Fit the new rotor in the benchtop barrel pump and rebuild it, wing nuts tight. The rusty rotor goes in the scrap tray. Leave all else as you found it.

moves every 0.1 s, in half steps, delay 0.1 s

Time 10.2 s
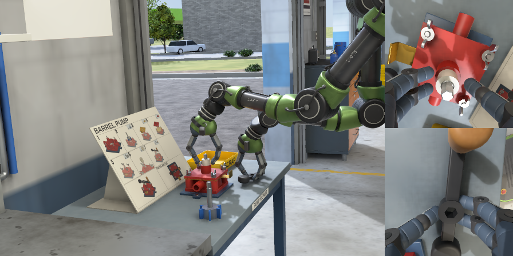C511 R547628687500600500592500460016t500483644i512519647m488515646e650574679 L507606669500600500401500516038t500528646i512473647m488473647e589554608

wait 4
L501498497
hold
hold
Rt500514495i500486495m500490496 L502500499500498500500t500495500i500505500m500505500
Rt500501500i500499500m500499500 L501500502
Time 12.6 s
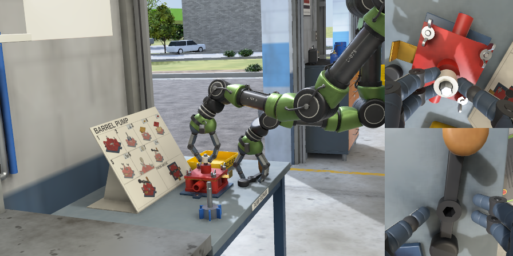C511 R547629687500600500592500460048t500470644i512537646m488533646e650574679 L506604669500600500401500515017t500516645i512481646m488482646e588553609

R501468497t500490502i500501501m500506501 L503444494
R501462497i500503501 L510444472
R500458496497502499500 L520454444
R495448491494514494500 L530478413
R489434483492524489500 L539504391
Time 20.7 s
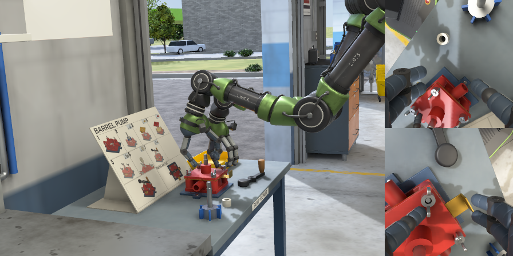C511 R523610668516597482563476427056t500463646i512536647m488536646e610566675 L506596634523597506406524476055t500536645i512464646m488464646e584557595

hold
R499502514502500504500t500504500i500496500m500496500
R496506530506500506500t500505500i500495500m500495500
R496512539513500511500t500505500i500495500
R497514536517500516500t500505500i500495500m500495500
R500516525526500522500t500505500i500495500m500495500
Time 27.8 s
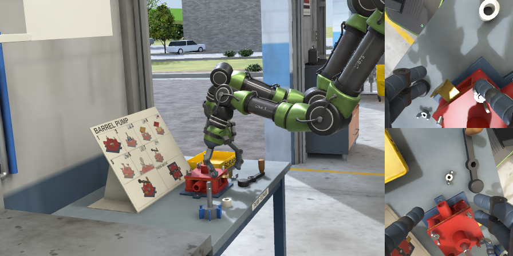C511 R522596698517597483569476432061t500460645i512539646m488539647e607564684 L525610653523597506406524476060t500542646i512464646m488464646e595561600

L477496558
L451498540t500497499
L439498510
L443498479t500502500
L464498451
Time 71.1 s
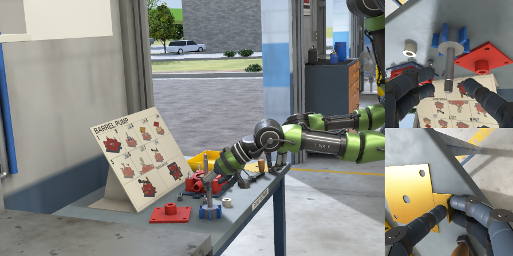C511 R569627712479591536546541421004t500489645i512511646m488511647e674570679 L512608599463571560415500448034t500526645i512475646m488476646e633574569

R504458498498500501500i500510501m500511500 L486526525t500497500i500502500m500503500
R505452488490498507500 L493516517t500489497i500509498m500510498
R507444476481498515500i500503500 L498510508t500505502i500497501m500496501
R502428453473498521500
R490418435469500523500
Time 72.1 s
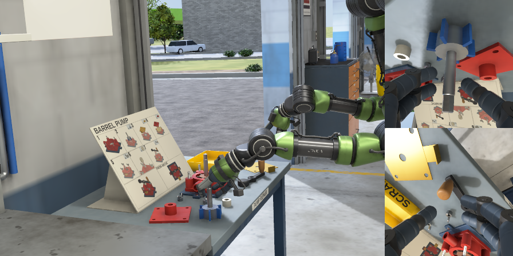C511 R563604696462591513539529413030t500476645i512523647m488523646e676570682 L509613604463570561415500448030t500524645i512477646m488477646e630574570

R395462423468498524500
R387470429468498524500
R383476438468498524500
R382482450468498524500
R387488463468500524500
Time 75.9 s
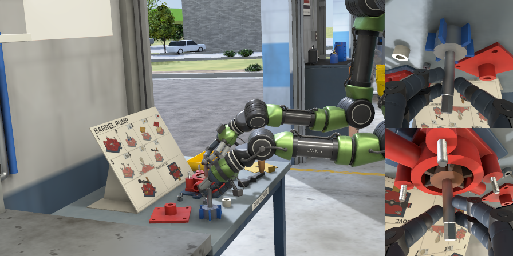C511 R508608670434571475536500407010t500484646i512512647m488512647e637573678 L508613604463571560415500448010t500515646i512487647m488488647e630574570

R501494502t500520491i500486494m500488494 L502496499t500481491i500511495m500512494
R501488502t500528485i500480491m500481490 L502492499t500471484i500519490m500519489
R503482501t500522489i500484493m500484492 L502486499t500471482i500522489m500522488
R502470499t500523488i500482492m500482491 L503476501500500500500t500472483
R502460499t500525486i500480490m500479489 L504468500t500473484
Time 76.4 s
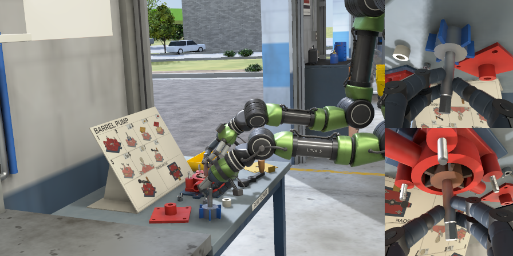C511 R508607670434571475536500407005t500487644i512510646m488510646e637573678 L508613604463571560415500448003t500510643i512487646m488491646e630574570

R503448501t500528484i500478489m500477488 L518456499500504500500t500475486i500524488
R505436504 L538444500500508500500t500476487i500525488
R506426524 L565420506501512502500
R510420547 L585406518501514502500
R514424581 L592398539501514502500
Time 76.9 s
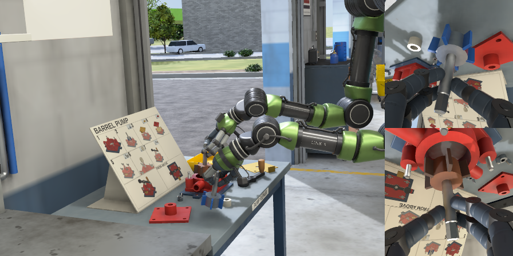C511 R508597671434571475536500407004t500489644i512510646m488510646e636573677 L514604604466571561413500451003t500509643i512487646m488492645e633574569

R518432609t500526485i500476488 L590402565500514500500
R517444629 L575416593502514499500t500477487i500526487
R519458640 L556432615502514499500
R519472644 L531452633502514499500
R520482646 L506468642501514502500
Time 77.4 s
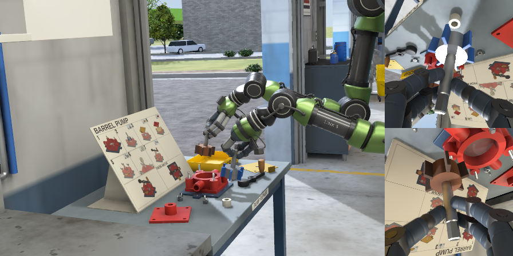C511 R511586693434571474536500407004t500489644i512510646m488510646e635573680 L529588619471571564409500459003t500509643i512487646m488492645e641574567

R520494646 L485484645501514502500
R520502646 L467494645501514502500
R520510646 L451504640502514499500
R519518644t500525486m500477487 L438508633502514499500
R520530637 L425514622502514499500
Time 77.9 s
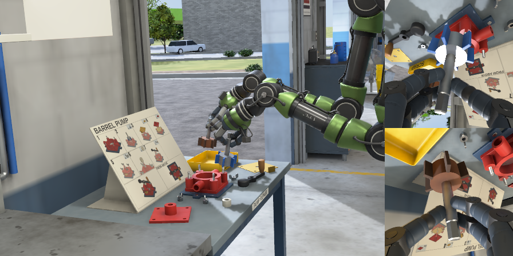C511 R514587724434571474536500407004t500489644i512510646m488510646e632572686 L522586650478571567405500469003t500509643i512487646m488492645e622573576

R518536626 L417514608501514502500
R517540602 L421514586501514502500
R512538577 L434512563501512502500t500478488i500527486
R510534544 L455514535
R507528521 L478518514
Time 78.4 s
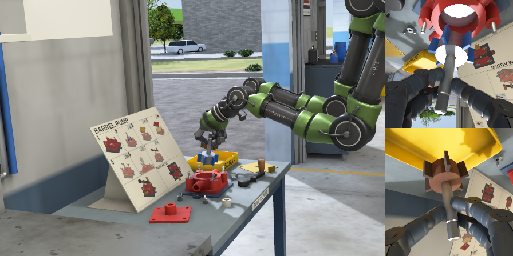C511 R516595743434571474536500407004t500489644i512510646m488510646e629571692 L509590667484571568403500477003t500509643i512487646m488492645e608569585

R507516505 L494514501501502502500
hold
L503502496
R504496498
hold
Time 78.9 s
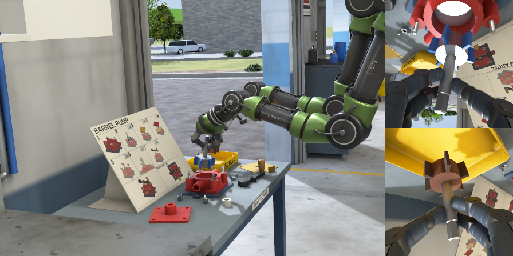C511 R516598745434571475536500407004t500489644i512510646m488510646e629571692 L507593668484571569402500478003t500509643i512487646m488492645e605568587

hold
hold
R503494496
R502494495 L503492494
R503492494 L502492492t500478489i500527485
hold
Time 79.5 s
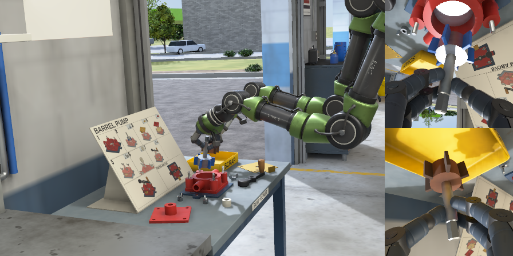C511 R516599745434571475536500407004t500489644i512510646m488510646e629571692 L507593668484571569402500478003t500509643i512487646m488492645e605568587

hold
R503494496
Rm500476486
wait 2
R501506497500500491500
R497520499497500481500
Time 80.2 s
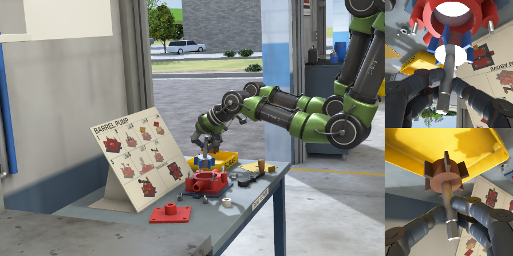C511 R516598744434571475536500407004t500489644i512510646m488509646e629571692 L507592668484571568402500478003t500510644i512487646m488493645e605568587

R495534498496500472500
R495544498497500470500
R497548499498500476500
R501548497
R504538498t500524487
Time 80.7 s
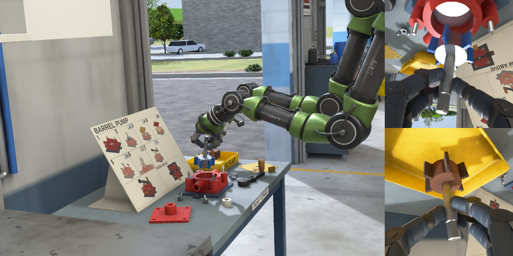C511 R515606744446580473535493407004t500489644i512510646m488509646e623569695 L507593668484571568402500478003t500510644i512487646m488493645e605568587

R505526497
R505514497
hold
hold
Lt500478489i500527485
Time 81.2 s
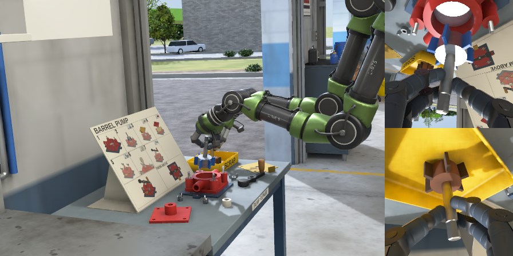C511 R515612744448581473535492407004t500489644i512510646m488509646e623569695 L507592668484571568402500478003t500510644i512487646m488493645e605568587

hold
hold
R504496498t500513495i500487495m500487494 L506514494494494494500
Rt500499500i500499500m500499500 L507532492490490490500
R506492499t500499500i500501500m500501500 L507544492490490490500
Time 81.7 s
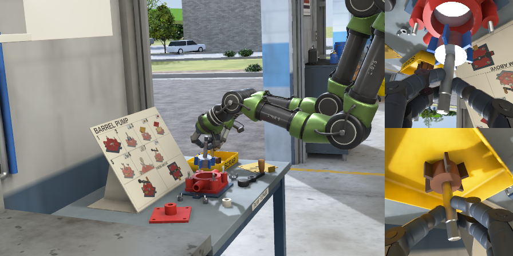C511 R515612744448581473535492407004t500488644i512510646m488510646e623569695 L507594667484572567403501477003t500510644i512488645m488493645e605568587

R507490501t500498500i500503500m500502500 L505540493
R514482504t500497499i500504499m500503499 L505528493496496497500
R519472506t500492500i500509500m500509500 L505514493
R528460510t500491501i500510500m500511499 L508506489
R535452511502500499500m500510499 L507502492
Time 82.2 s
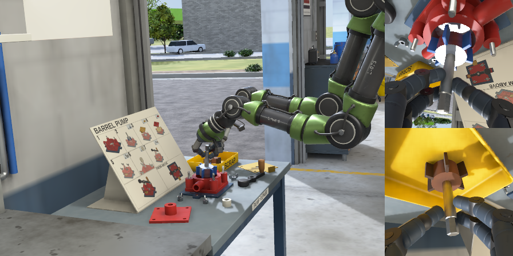C511 R516610745448581473535492407015t500483644i512515646m488516647e623569695 L508601666485576564404503473003t500510644i512488645m488493645e605568588

R553456497511498494500m500505500 L504504495496500497500
R568466475522498490500m500501500 L498508501493500495500
R587480451531498486500t500499500m500499500 L495516507489500492500
R600492432536498483500 L491520509488500491500
R608504421537498480500m500499500 L492522511487500489500
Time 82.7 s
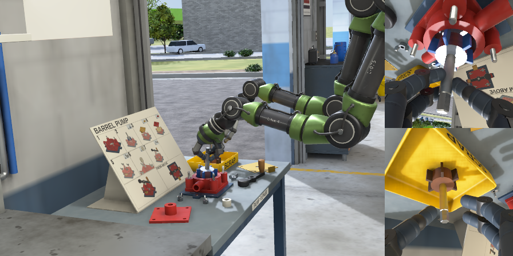C511 R526603744451585480536499407030t500477645i512523646m488524646e630572691 L508603666486578561404505473002t500510644i512488645m488493645e604568589

R612512417537498480500 L494520510488500491500i500527484m500517490
R609522416537498480500 L497518506490500494500
R608528414538496482500 L499514503494500497500
R607534415536496483500 L500508500
R604540414536496483500
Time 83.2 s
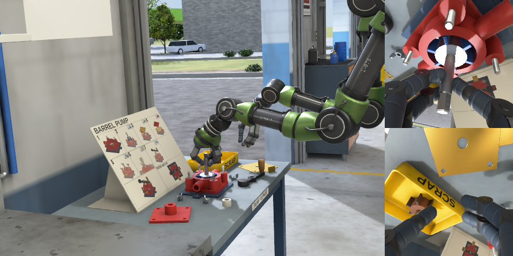C511 R549607727464593505538519410030t500476645i512523646m488523646e657574675 L506608668491583555404508472002t500510644i512488645m488494645e599565593

R596544421535498481500
R586548428537498480500
R567544443537498480500
R549538460536498483500
R528524476526498488500
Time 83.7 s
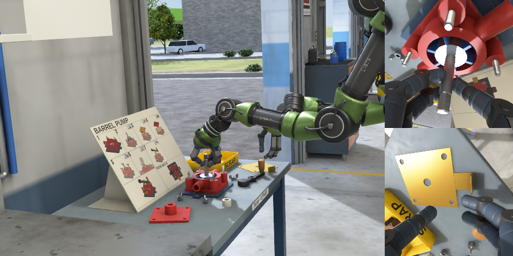C511 R565615715475594525543534416030t500476645i512523646m488523646e673571676 L506608668491583555404508472002t500510644i512488645m488494645e599565593

hold
hold
R504500498502500499500
hold
hold
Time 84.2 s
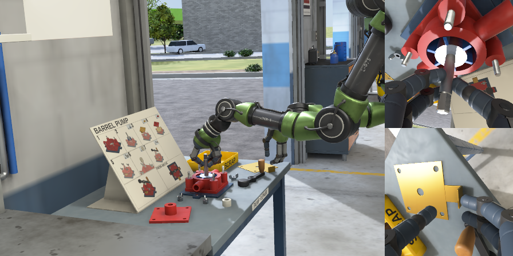C511 R569618712480591535545541421030t500476645i512523646m488523646e675570679 L506608668491583555404508472002t500510644i512488645m488494645e599565593

R502512499t500504500i500496500m500497500 L503500496t500483492i500521489m500513493
R504528498i500495500m500496500 L503498496t500494498i500508497m500505498
R504538498t500505500m500496500 L503496494t500501500i500499500m500499500
R502542499502498499500i500497500m500496500 L502492492t500502500i500498500m500498500
R502538499t500507498i500495499m500495499 L504484486t500503500i500497500m500497500
R502534499t500501500i500499500m500498500 L504472482t500504500i500497500m500496500
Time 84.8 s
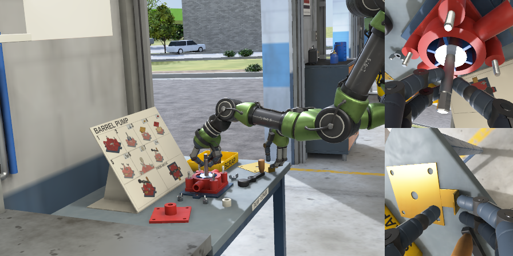C511 R569624712480591535546541421019t500482645i512518646m488519646e674570679 L506608668491583555404508472008t500513645i512485646m488491646e599565593

R501522497t500506498i500495499m500496499 L506460474t500514500i500487500m500484500
Rt500498501i500501501m500500501 L505450463t500517501i500484501m500476500
L494456447491504500500i500488501m500477499
L478466430481506499500m500489500
Ri500501500 L461484412474508498500t500503500i500498500m500499500
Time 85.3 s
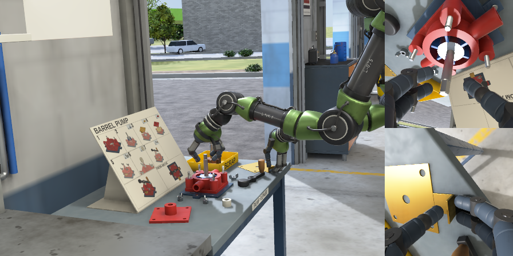C511 R569628712480591536546541421016t500483645i512516647m488517647e674570679 L506601661491584553404507473044t500530645i512471646m488466646e600566590

R502500499 L449498398471510497500m500504501
L442510388470510498500i500499500
L438518386470510498500
L436524385468510499500
L435528388468510499500
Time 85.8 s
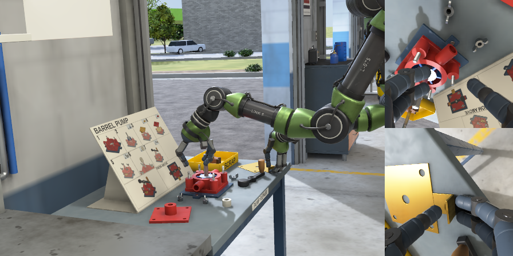C511 R569628712480591536546541421017t500482645i512517647m488516647e674570679 L497601644495592538403504477046t500532645i512470646m488469647e594564588

Rm500501500 L435534388467510497500
L437536391470510498500
L439538396470510498500
L444536405468510499500
L456532424468510499500
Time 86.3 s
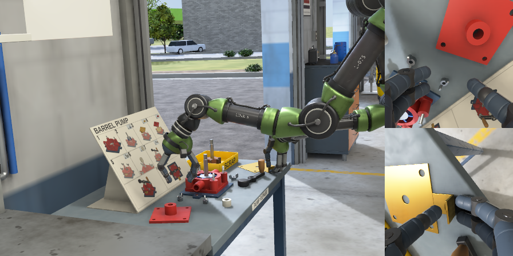C511 R569628712480591536546541421017t500482645i512517647m488517647e674570679 L485608622499598519401502484045t500532645i512469646m488469647e584559586

L470526444470510498500
L482516467477508499500
L490506482
hold
hold
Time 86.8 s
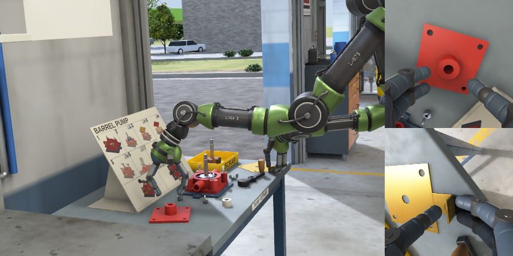C511 R569628712480591536546541421017t500482645i512517647m488517647e674570679 L478613611500600501401501489045t500532645i512469646m488469647e578555586

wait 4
R501500502 L501500502
hold
hold
hold
R501502502t500504500i500496500m500496500 L503518501
R501504502i500495500m500495500 L503538501
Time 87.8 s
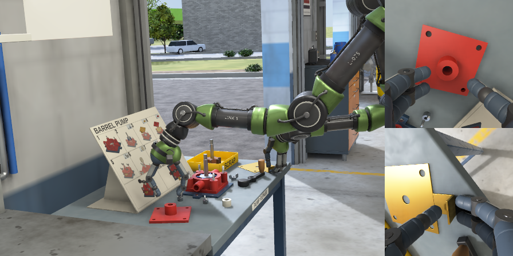C511 R569628712480591536546541421017t500482645i512517647m488517646e674570679 L478613611500600500401500490045t500532645i512469646m488469647e578555587

Rt500505500i500495500 L504552500
Rt500505500i500495500m500495500 L503554501
Rt500505500i500500501m500496500 L503548501501500502500
Rt500505500i500501500m500495500 L502538499
R502500499498500501500t500505500m500499500 L504524498
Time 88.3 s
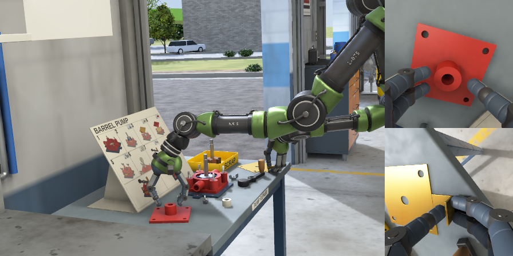C511 R569629713480591536546541421004t500489645i512511647m488510647e674570679 L478622611500600500401500490045t500532645i512469646m488469647e577554587

Rt500505498i500495498m500496498 L502512499
Rt500515492i500486495m500487494
R502498499t500525484i500479490m500479489
R502494499t500527482i500478489m500477488
R502490499t500527482m500477488
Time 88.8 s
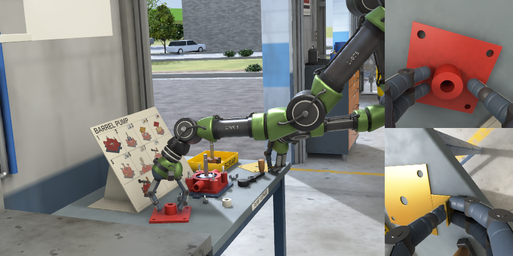C511 R569629713480592535546540421000t500493645i512508646m488508646e674570679 L478625611500600500401500490045t500532645i512469646m488469647e577554587

R502484499 L504498498
R502478499
R502468499
R501456497
R496436493504492503500
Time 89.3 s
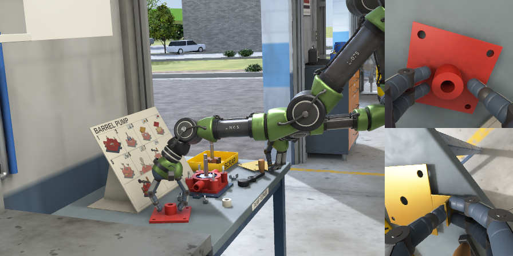C511 R569626713480592534546540421000t500493645i512508646m488508646e674570679 L478625611500600500401500490045t500532645i512469646m488469647e577554587

R491418484504484503500
R479396470504476503500
R469380455504472503500
R455376438504470503500
R444382426504470503500
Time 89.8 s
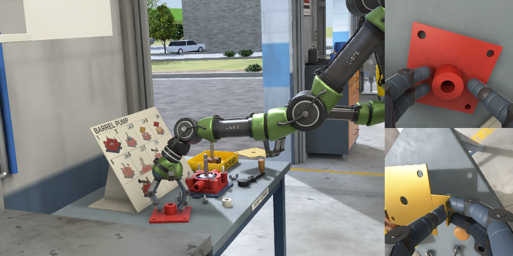C511 R566611709476591533553541426000t500493645i512508646m488508646e676570679 L478625611500600500401500490045t500532645i512469646m488469647e577554587

R432396412502470504500
R426412401501470502500
R419430392501470502500
R414446387501470502500
R411466382502470504500
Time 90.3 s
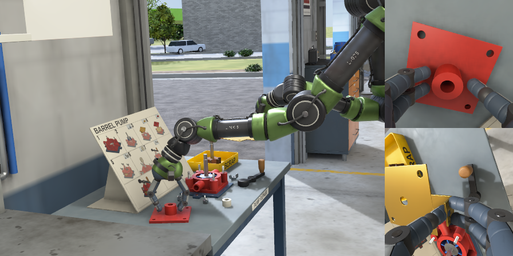C511 R551591691469591528568542440000t500493645i512508645m488508646e660573682 L478625611500600500401500490045t500532645i512469646m488469647e577554587

R410480380502470504500
R410498380502470504500
R414510387502470504500
R427518403502470504500
R446524425501472502500
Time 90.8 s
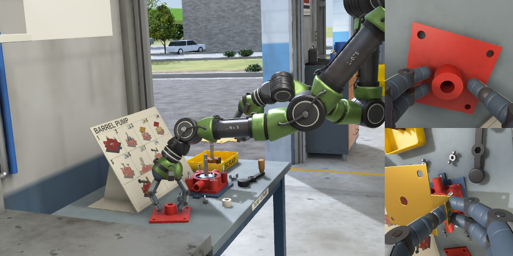C511 R533589668463590522578543455000t500493645i512508645m488508646e643574677 L478625611500600500401500490045t500532645i512469646m488469647e577554587

R468526454499478503500
R485528476
R496520493
R502512499
hold
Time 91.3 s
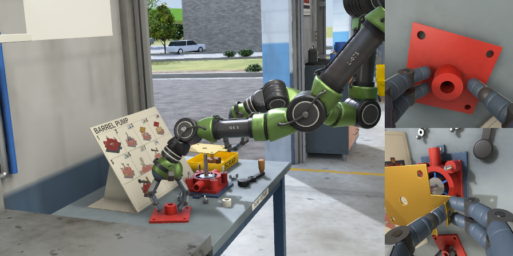C511 R527594660460590517583543464000t500493645i512508645m488508646e641574676 L478625611500600500401500490045t500532645i512469646m488469647e577554587

hold
hold
hold
R503502496501500497500
R503508494500500496500
R503514494
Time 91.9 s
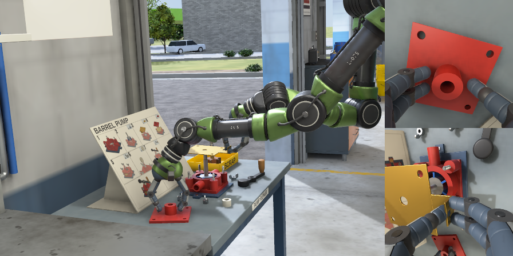C511 R528595660460590517583543464000t500493645i512508645m488508646e642574676 L478625611500600500401500490045t500532645i512469646m488469647e577554587

R503522496499500498500
R502532499
R503544501
R503554501
R503558501
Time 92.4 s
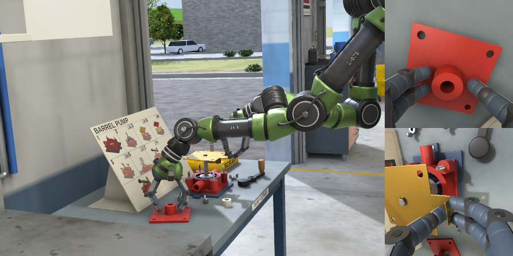C511 R528600660463591517584541463000t500493645i512508645m488508646e641574676 L478625611500600500401500490045t500532645i512469646m488469647e577554587

R503552501
R503540501
R504530500
R504526500
R503526501
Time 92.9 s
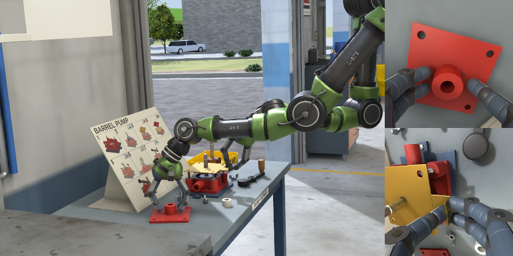C511 R528611660463591516584541463000t500493645i512508645m488508646e643574677 L478625611500600500401500490045t500532645i512469646m488469647e577554587

R502528499
R502524499
R502516499
hold
hold
